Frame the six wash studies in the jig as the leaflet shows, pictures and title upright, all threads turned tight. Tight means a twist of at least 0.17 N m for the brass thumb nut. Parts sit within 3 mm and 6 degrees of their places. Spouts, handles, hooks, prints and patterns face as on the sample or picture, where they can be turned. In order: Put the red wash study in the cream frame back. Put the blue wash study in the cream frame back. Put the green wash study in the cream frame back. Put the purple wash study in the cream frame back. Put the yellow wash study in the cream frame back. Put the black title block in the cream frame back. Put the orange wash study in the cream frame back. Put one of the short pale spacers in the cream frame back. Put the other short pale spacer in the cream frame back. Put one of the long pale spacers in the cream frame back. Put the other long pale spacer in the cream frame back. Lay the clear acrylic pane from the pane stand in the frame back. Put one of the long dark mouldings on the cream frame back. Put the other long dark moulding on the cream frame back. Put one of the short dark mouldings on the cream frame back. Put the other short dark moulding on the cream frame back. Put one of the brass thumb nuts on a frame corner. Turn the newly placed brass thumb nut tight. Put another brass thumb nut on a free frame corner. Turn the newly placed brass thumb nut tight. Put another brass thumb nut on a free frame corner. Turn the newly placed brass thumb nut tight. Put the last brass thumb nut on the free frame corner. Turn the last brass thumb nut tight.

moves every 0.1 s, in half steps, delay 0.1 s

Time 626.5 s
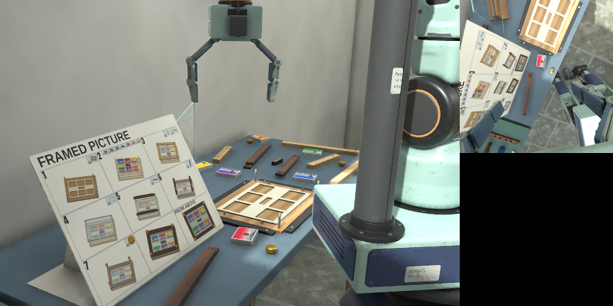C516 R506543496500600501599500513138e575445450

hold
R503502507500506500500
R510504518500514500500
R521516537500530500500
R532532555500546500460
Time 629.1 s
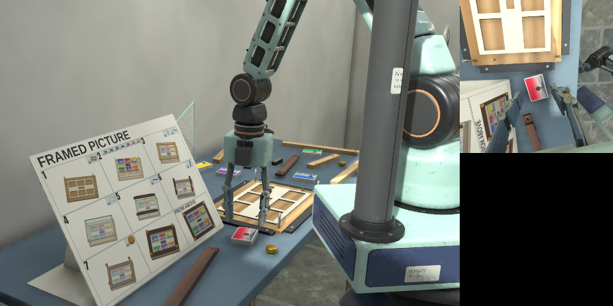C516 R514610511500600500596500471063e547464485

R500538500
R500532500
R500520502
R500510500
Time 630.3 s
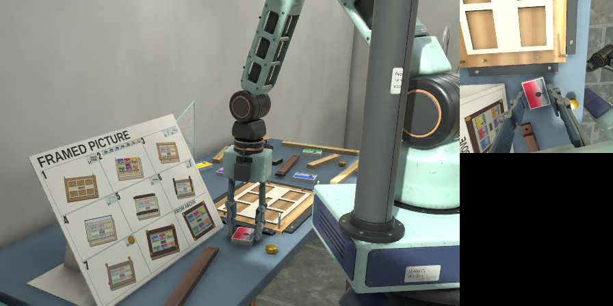C516 R514618511500600500596500471046e543468489

hold
hold
R500486500
R501472504
R502450514
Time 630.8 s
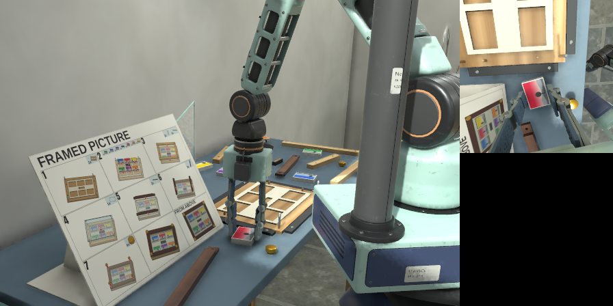C516 R514616511500600500596500471046e545466487

R504440531500502498500
R506446557500508498500
R506468580500510500500
R507486602500512502500
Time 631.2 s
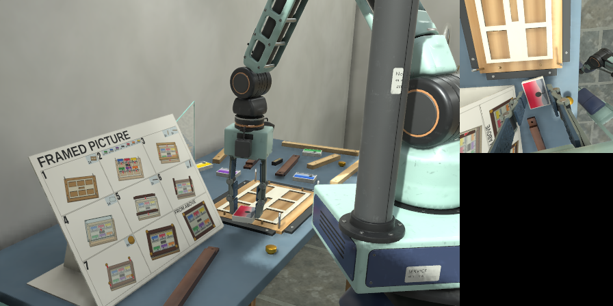C516 R515605520500600500594500467046e552463487

R509496617500512500500
R510500621502514500500
R511502619502514500500
R512508611502512500500e510544556
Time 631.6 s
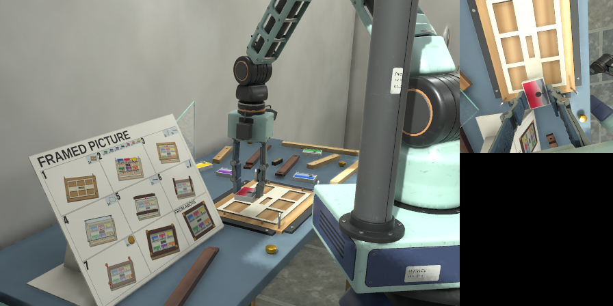C516 R518603545500600500591500458046e553470499

R509516600502510500500
R507530578502510502500
R504540553
R502536527502504500500
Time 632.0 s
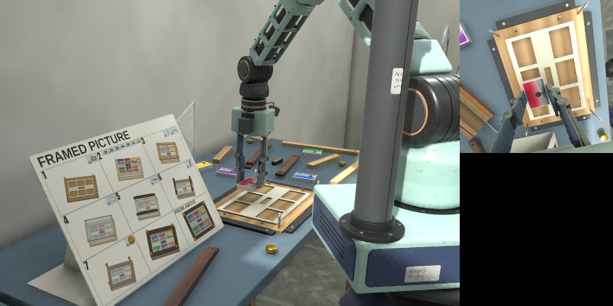C516 R520608565500600499587500451046e554481510

R499522508
R498510502
hold
hold
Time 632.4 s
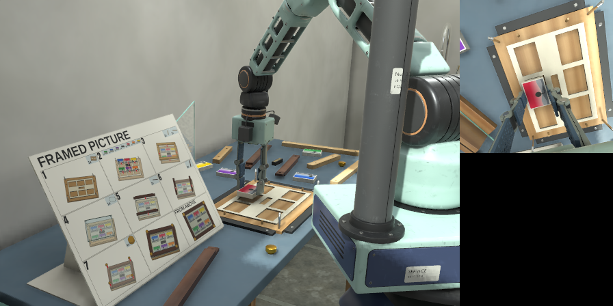C516 R520612567500600500587500450046e553483511

hold
R500500498
R503502496
R503506494
R503508496500500498500
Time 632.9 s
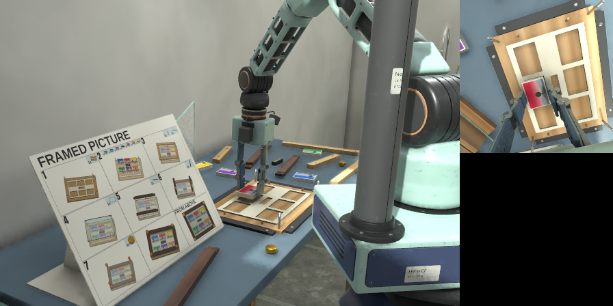C516 R520613567500600500587500450046e553483511

R500510498
R498510500
R500510500
R500506500
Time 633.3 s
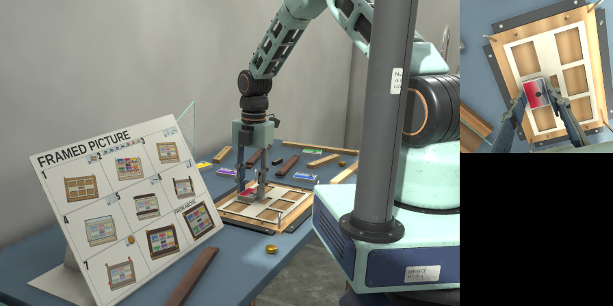C516 R520615566501600500587499450046e552485512

hold
hold
R500500500500500500510
R500500500500500500508
